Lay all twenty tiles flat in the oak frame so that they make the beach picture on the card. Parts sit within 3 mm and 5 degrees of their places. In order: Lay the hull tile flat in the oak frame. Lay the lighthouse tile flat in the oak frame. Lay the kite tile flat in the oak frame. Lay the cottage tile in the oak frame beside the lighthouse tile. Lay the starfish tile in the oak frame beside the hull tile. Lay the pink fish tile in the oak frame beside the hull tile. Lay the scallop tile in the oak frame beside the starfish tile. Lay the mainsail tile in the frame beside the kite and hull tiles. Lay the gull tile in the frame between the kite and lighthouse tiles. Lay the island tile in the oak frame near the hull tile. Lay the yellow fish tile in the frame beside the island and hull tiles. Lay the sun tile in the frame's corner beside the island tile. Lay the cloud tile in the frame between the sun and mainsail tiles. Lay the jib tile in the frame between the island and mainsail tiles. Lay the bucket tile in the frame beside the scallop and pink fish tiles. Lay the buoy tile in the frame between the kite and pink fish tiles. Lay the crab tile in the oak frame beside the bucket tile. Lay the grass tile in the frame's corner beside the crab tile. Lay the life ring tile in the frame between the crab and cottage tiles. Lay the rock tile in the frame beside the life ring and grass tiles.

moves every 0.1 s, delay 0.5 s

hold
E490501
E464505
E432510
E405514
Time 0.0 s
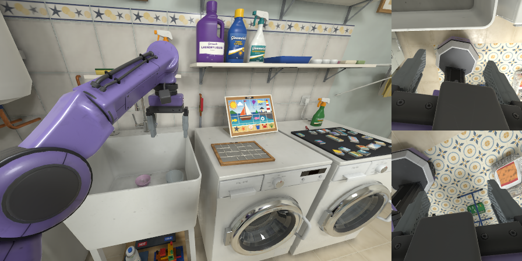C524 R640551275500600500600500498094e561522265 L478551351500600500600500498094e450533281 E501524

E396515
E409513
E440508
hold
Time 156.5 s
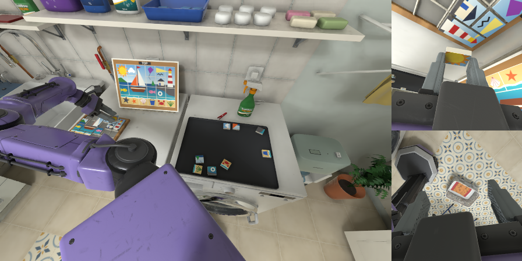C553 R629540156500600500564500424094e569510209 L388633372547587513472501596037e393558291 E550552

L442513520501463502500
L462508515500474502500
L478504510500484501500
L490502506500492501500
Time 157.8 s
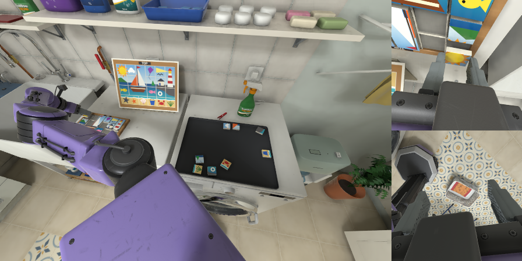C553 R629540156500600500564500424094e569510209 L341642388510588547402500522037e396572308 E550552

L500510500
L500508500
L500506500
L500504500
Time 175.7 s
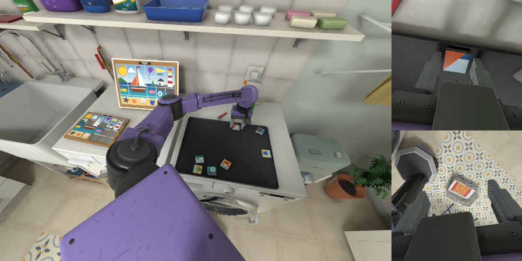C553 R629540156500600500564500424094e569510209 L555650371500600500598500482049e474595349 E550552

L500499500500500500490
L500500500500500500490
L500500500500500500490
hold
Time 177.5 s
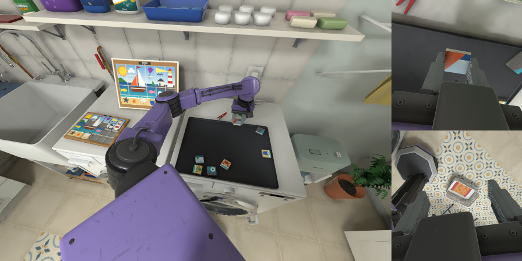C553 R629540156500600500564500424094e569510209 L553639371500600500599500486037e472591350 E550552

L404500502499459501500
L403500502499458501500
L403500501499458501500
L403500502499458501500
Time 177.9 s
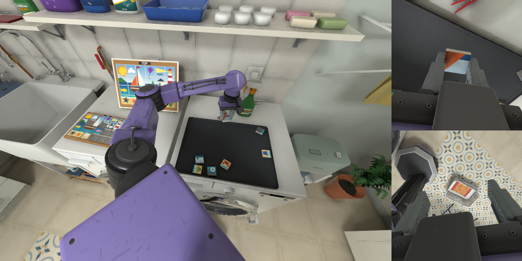C553 R629540156500600500564500424094e569510209 L534633371501600501599499513037e456586352 E550552

L403500502499458500500
L403500502499458500500
L403500502500458500500e457463438
L403499502500458500500e466468440
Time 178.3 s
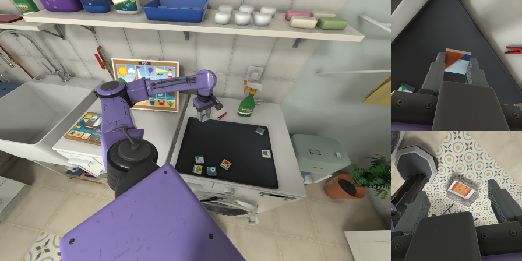C553 R629540156500600500564500424094e569510209 L508634372500600501587499550037e429578344 E550552

L403499502500459501500
L404499502500459501500
L404500502500459501500
L404500502500459500500
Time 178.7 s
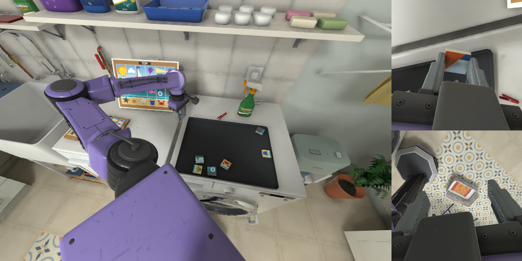C553 R629540156500600500564500424094e569510209 L478634373500600500556500583037e408566328 E550552

L403500502500458500500
L404500502500459500500e495493474
L404501502500459501500e496498481
L404504502500459501500
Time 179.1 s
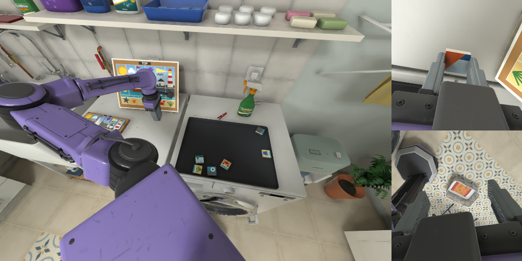C553 R629540156500600500564500424094e569510209 L448634373500600500514500599037e399556309 E550552

L404507502500459501500
L404512502500458501500
L404515503500459501500e500514515
L406518503500460501500e500524522
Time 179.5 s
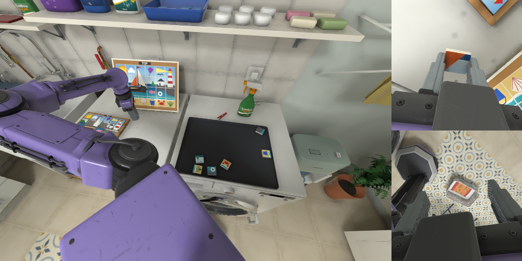C553 R629540156500600500564500424094e569510209 L414634374501600500464501593037e396552298 E550552

L411519503500462502500
L424517502500467502500
L439514502500474502500
L459509502501482502500
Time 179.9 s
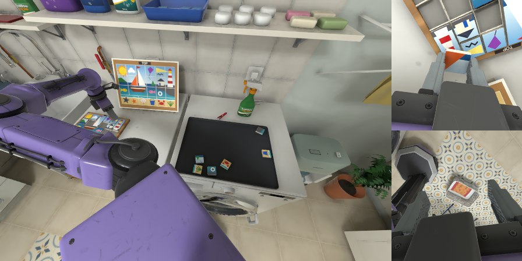C553 R629540156500600500564500424094e569510209 L385636375501600499427501568037e395553296 E550552

L476505502501489501500
L489502502
L496500501
hold
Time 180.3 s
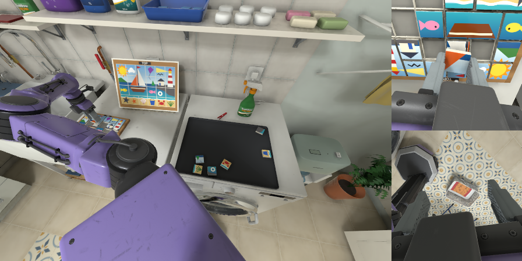C553 R629540156500600500564500424094e569510209 L358642375501600499406502534037e396561304 E550552

hold
hold
L501502501
L501504501
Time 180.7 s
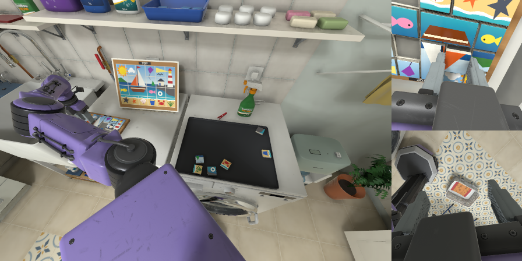C553 R629540156500600500564500424094e569510209 L349644375501600500402501522037e397567310 E550552

L501507501
L501508501
L501508501
L500506500
L500504500
hold
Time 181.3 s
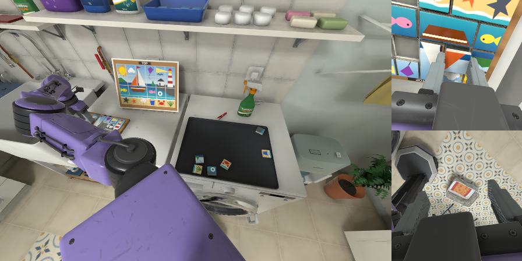C553 R629540156500600500564500424094e569510209 L349644375500600500402500522037e397567311 E550552

hold
L500500500500500500510
L500500500500500500507
hold
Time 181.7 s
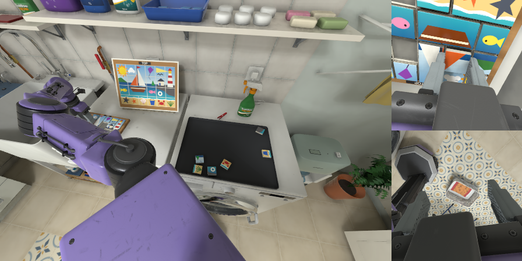C553 R629540156500600500564500424094e569510209 L349646376501600500402501522037e398568311 E550552

hold
hold
hold
L500492500
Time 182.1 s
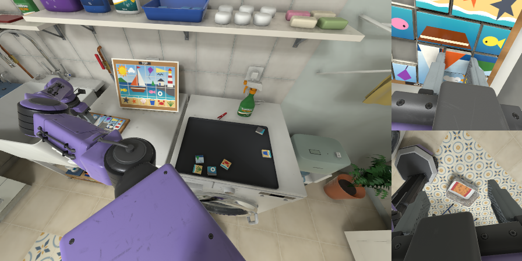C553 R629540156500600500564500424094e569510209 L349647376500600500402500522037e398569312 E550552

L501485500
L505475500500503500500
L512471500500507500500e496482486
L526470500500515500500
L542473500500524500504
L562480500500535500500
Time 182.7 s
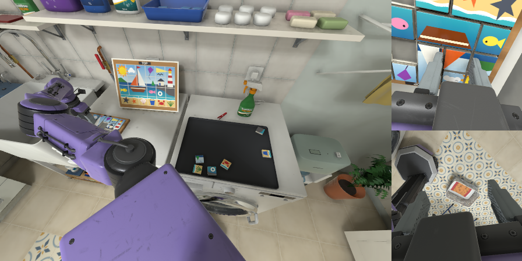C553 R629540156500600500564500424094e569510209 L349647376501600500402501522044e398569312 E550552

L577487500500543500500e495479470
L588493499500548500500e496485473
L593497497499551500500e497491479
L596499495499552499500e498495486
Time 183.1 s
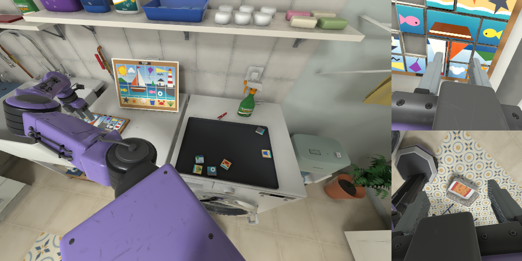C553 R629540156500600500564500424094e569510209 L352639376500600500404500528044e397563308 E550552

L597500494499553499500e499498493
L597500493499552499500e499503499
L597500492500552499500
L597500490500552499500
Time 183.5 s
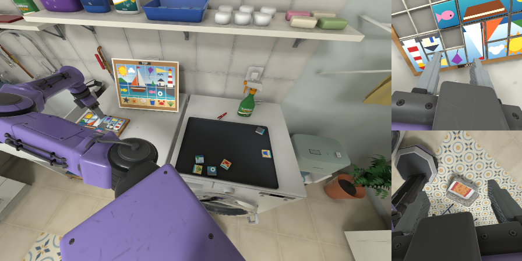C553 R629540156500600500564500424094e569510209 L373634376499600500423500564048e395555299 E550552

L596501489499552499500
L596501487499552499500
L596501486499551499500
L596500484500551499500e512517541
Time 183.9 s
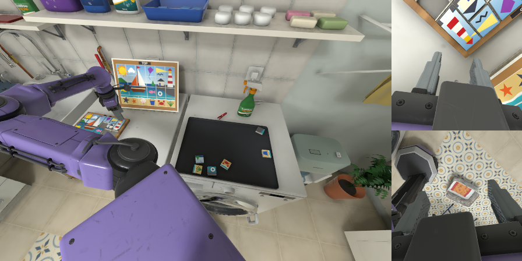C553 R629540156500600500564500424094e569510209 L402633375499600500469500595048e395554295 E550552

L596500483500551499500e516520547
L595500481500551499500
L594500480500551499500
L593500479500550499500
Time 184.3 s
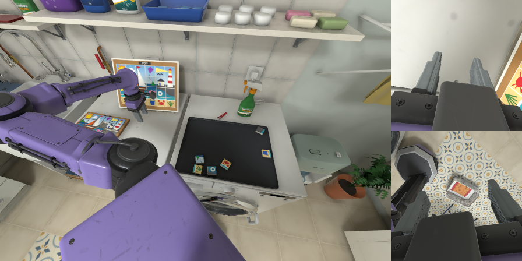C553 R629540156500600500564500424094e569510209 L429633372499600500517500599048e396556300 E550552

L593500478500550500500
L593499477500551500500
L593499475500551500500
L592499474500551499500
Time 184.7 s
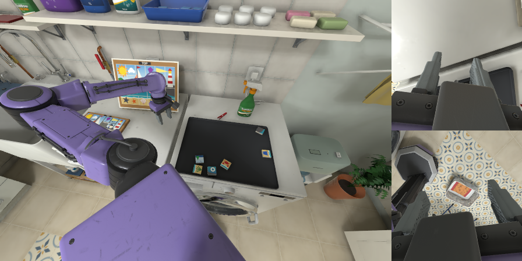C553 R629540156500600500564500424094e569510209 L459634368499600500567500575048e400561314 E550552

L592500472500551499500
L591500471500551499500e584529534
L591502470500552499500e589529525
L591504469500552499500e592529515
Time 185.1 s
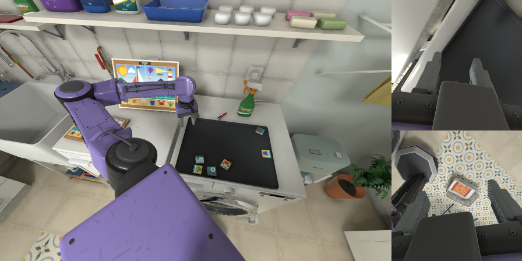C553 R629540156500600500564500424094e569510209 L492634361499600500598501522048e413570333 E550552

L590508468500552499500e593527505
L589512466500553499500e592526495
L588516465500553499500e589524486
L585519465500552499500e586523477
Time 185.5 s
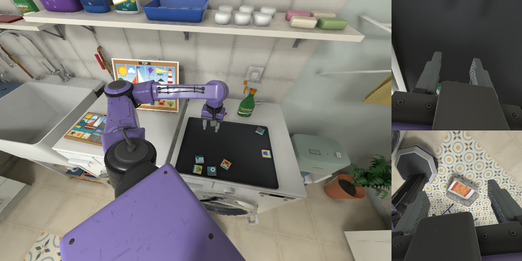C553 R629540156500600500564500424094e569510209 L520634353499600500594501467048e437579348 E550552

L581520466500550499500e580521470
L569518470500543499500e567517468
L556515476501535499500e553512470
L537510484501524499500e534508478
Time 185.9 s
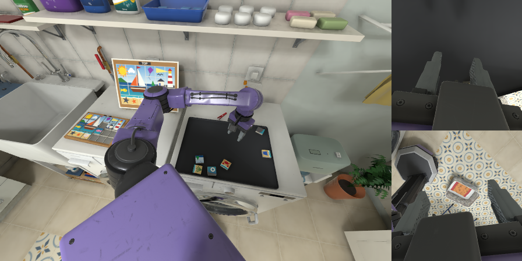C553 R629540156500600500564500424094e569510209 L545635345499600500567500426048e466588352 E550552

L522507491501515498500
hold
L504502500500503499500
hold
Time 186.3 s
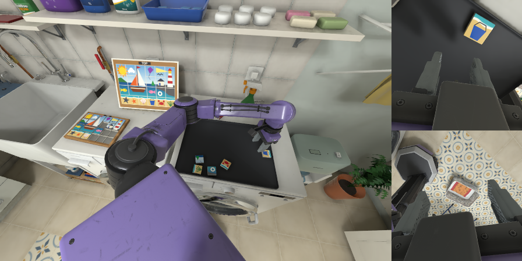C553 R629540156500600500564500424094e569510209 L574641333499600499511500401048e492594344 E550552

hold
hold
hold
L499503501
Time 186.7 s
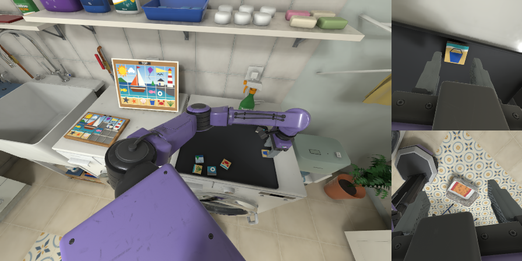C553 R629540156500600500564500424094e569510209 L584643329500600500489500401048e501596338 E550552

L499506501
L499510501
L499513501500499500500
L499513500
L499511500
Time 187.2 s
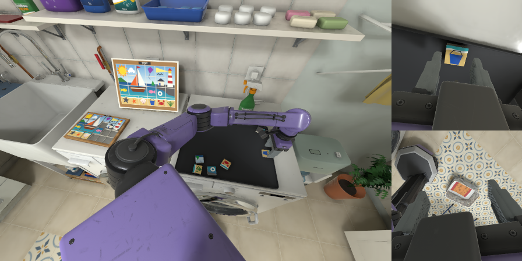C553 R629540156500600500564500424094e569510209 L585644328500600500488500401048e502596338 E550552

L500508500
L500506500
L500504500
hold
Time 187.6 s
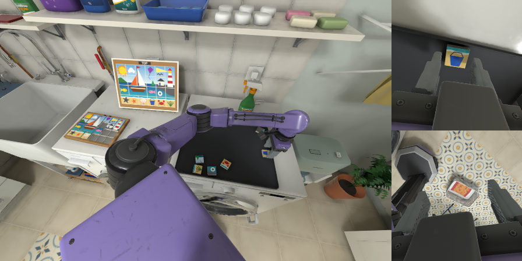C553 R629540156500600500564500424094e569510209 L585646329500600500488500401048e501597338 E550552

L500501500
hold
L500500500500500500460
L500500500500500500460
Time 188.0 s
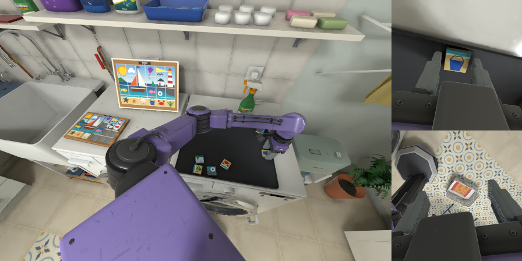C553 R629540156500600500564500424094e569510209 L584649329500600500489500401048e501598337 E550552

L500500500500500500463
hold
hold
hold
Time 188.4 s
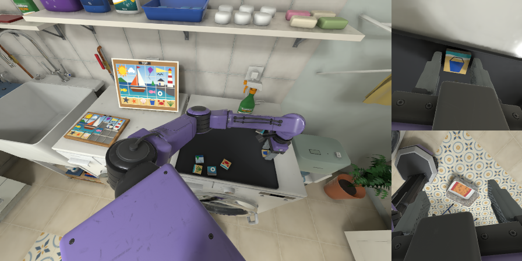C553 R629540156500600500564500424094e569510209 L584650329500600500489500401048e501599337 E550552

L500491500e500499500
L499481500e500494502
L499469500e500488504
L496462501e499483507
L489462505500498500500
L478466510500496500500
L461476518500492500500e464488523
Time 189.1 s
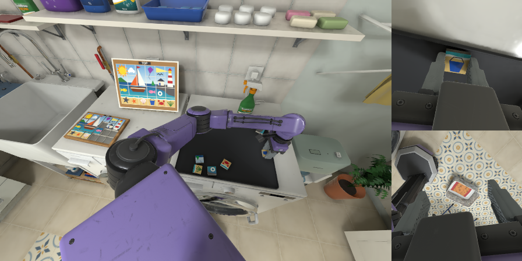C553 R629540156500600500564500424094e569510209 L584650329500600500489500401037e501599337 E550552

L444484525500489501500e447492527
L429492530499486501500e431493528
L420497532499485501500e421494524
L414499532499484501500e414492518
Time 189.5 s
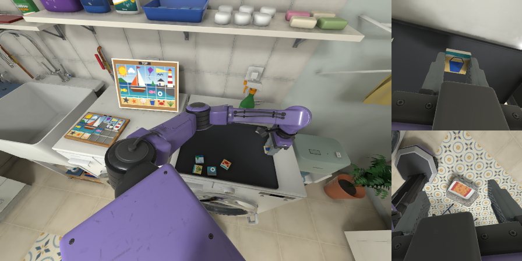C553 R629540156500600500564500424094e569510209 L583639329501600500489500401037e500595339 E550552

L412500531499483501500e411489510
L410500530500483501500e409484502
L410501528500483502500e409478494
L409501527499483502500e410473485
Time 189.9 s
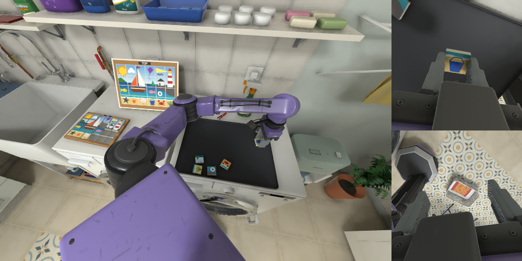C553 R629540156500600500564500424094e569510209 L569633336501600501499501400037e486591347 E550552

L409500526499483501500
L409500524499483501500
L408500523500483501500
L408500521500483501500e429453449
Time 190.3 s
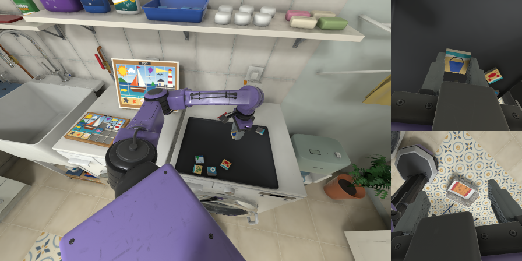C553 R629540156500600500564500424094e569510209 L546633344502600500514500401037e459589351 E550552

L408500520500483501500e436450442
L408500519500483501500e445453438
L408499518500483500500
L410499516500482500500
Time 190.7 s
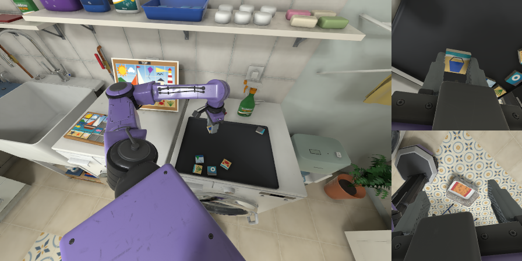C553 R629539156500600500564500424094e569510209 L515632354501600500534500406037e431579345 E550552

L414499514500483500500
L426499511500485501500
L440500509500488501500
L460500506500492501500
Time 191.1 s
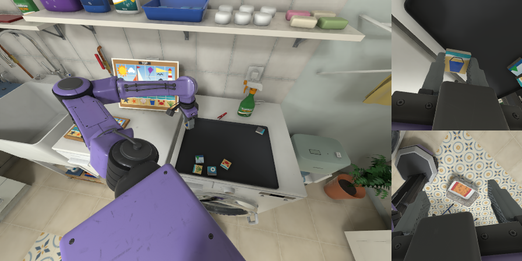C553 R629540156500600500564500424094e569510209 L486633360500600500551500414037e409564328 E550552

L475500504
hold
L495500501500499500500
hold
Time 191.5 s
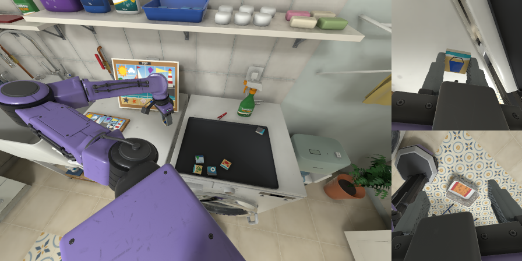C553 R629540156500600500564500424094e569510209 L462633365501600501564500423037e399556310 E550552

hold
hold
B500500505
B500500519
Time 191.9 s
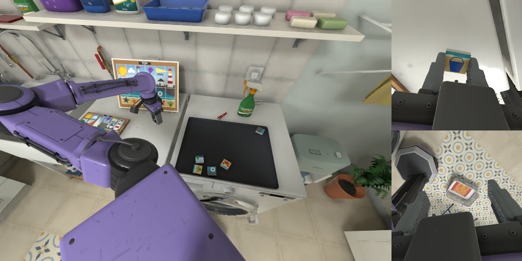C553 R629540156500600500564500424094e569510209 L448633366500600500571500429037e397555304 E550552

L499499500 B500500538
R500500502 L498500500 B500500553
B500500559
B500500556
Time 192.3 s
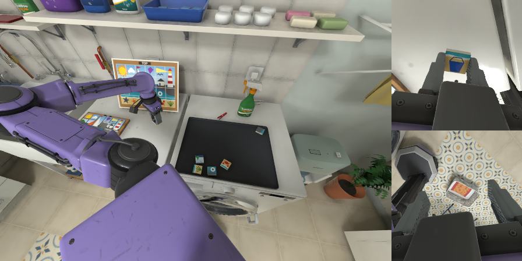C553 R629540156500600500564500424094e569510209 L448633367500600500571500430037e397555304 E550552

B500500544
B500500526
R501500498
R500500497 L502499499
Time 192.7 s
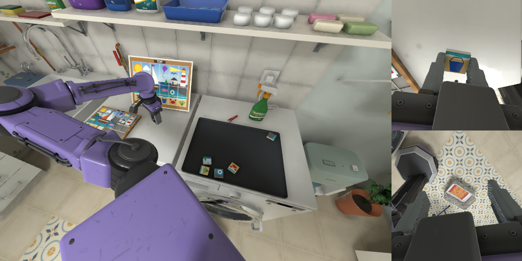C553 R629540156500600500564500424094e569510209 L448633367500600500571500430037e397555304 E550552

R500500498
hold
hold
hold
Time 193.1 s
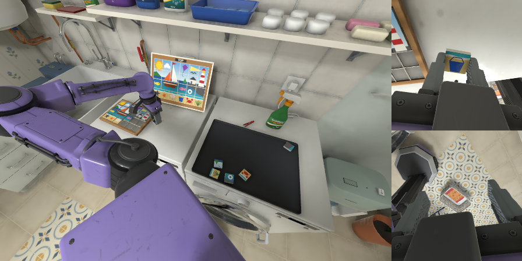C553 R629540157500600500564500424094e569510209 L448633366500600500571500430037e397555303 E550552

hold
hold
L498500500
L494500501500499500500
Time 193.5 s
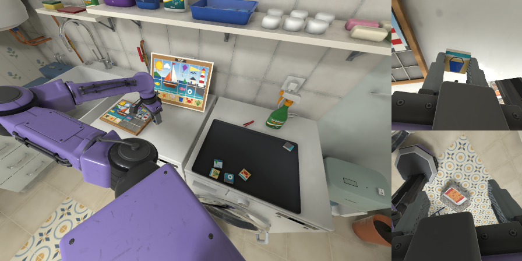C553 R629540156500600500564500424094e569510209 L448633366500600500571500430037e397555304 E550552

L483500503500497500500
L471501505500494500500
L454504508500491500500
L439508510500488500500
L428513512500486500500
L421517513500485500500
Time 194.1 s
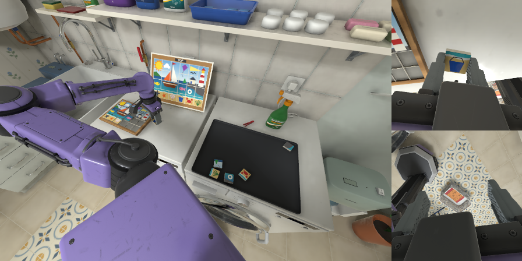C553 R629540156500600500564500424094e569510209 L448633366500600500571500430037e397555303 E550552

L420519513500485501500
L423520512500486501500
L433518510501488501500
L446515509501490501500e497513500
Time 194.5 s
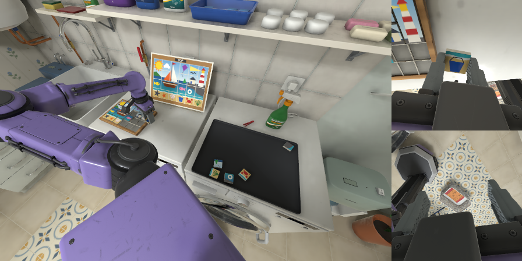C553 R629540156500600500564500424094e569510209 L436634369500600500577500436037e395555299 E550552

L463510506501493501500
L478506504
L490503502500498501500
hold
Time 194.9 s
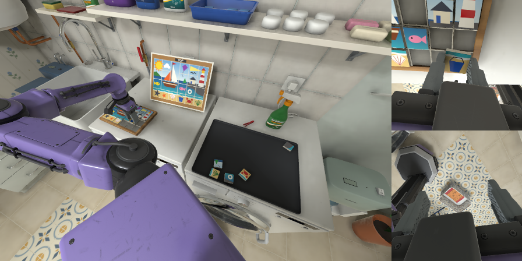C553 R629540156500600500564500424094e569510209 L414639372501600500585499447037e394557295 E550552

L499500500
hold
hold
hold
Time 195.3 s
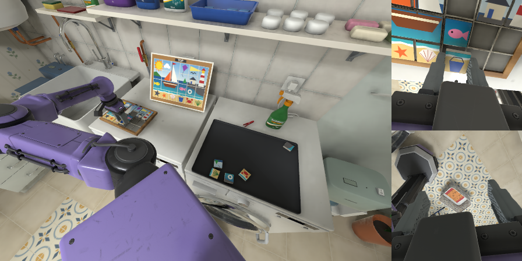C553 R629540156500600500564500424094e569510209 L397644375500600500590500457037e393560296 E550552

L500501499
L500503499
L500506499
L500508499
L500508500
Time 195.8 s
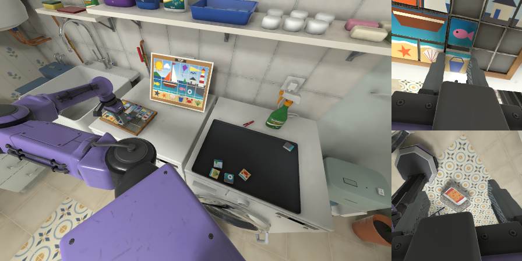C553 R629540156500600500564500424094e569510209 L396644375500600500591500458037e393560296 E550552

L500506500
hold
L500502499
hold
L500501500500500500510
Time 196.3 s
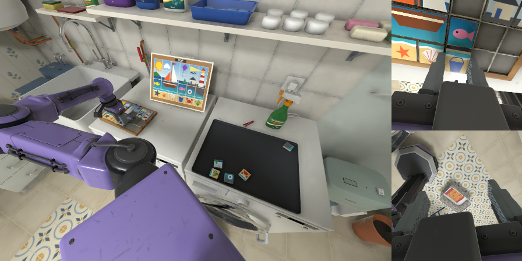C553 R629540156500600500564500424094e569510209 L396645375500600500591500458037e393561296 E550552

L500500500500500500507
hold
L500500500
hold
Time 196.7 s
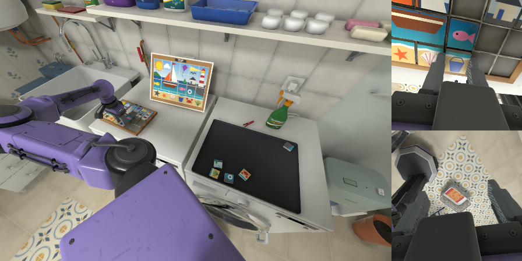C553 R629540156500600500564500424094e569510209 L396647375500600500591500458037e393561296 E550552

hold
L500493500
L501485500500501500500
L504475499500503500500
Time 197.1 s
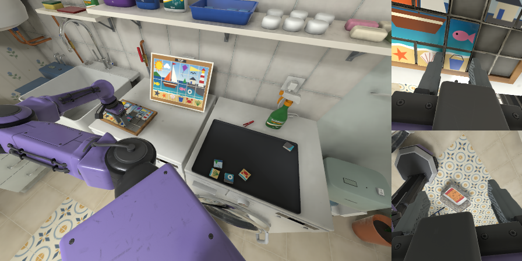C553 R629540156500600500564500424094e569510209 L396647375500600500591500458044e393561296 E550552

L511470497500506500500
L525470494501514499500
L541474490501522499504
L559481486501532499500e499498490
L573488482501540499500e498503493
L583494480501545498500
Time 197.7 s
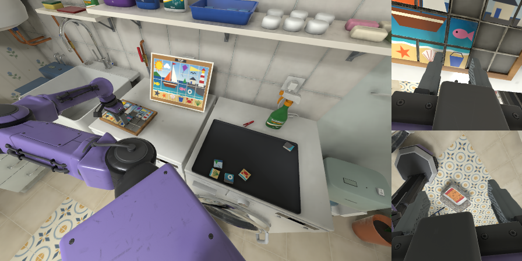C553 R629540156500600500564500424094e569510209 L396644375500600500590500457044e393560295 E550552

L588497478501548498500
L590499477500549497500
L591500477500550497500
L591500477500550497500
